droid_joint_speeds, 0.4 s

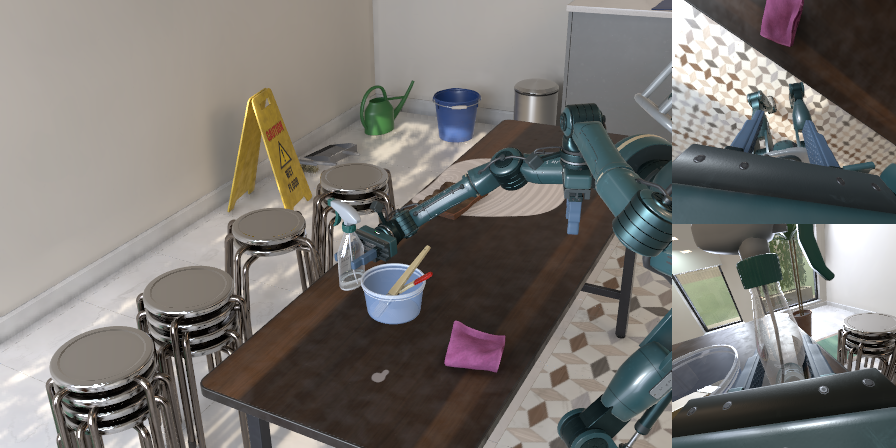R joints 74 55 -114 44 45 50 -129, 658 -457 840, 86 50 -8, 50 -87 1, 47. L joints 116 2 -75 97 -62 100 -104, 288 -72 1067, -1 -2 -100, -43 -90 2, 55. Torso joints 294. Camera 1037 1210 1800, -19 -87 -45, -97 23 -5

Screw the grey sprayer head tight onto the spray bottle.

[-0.13, -0.14, 0.02, -0.27, 0.01, 0.16, 0.06, 0.65, 0.00, 0.00, 0.00, 0.00, 0.00, 0.00, 0.00, 0.50, 0.000]
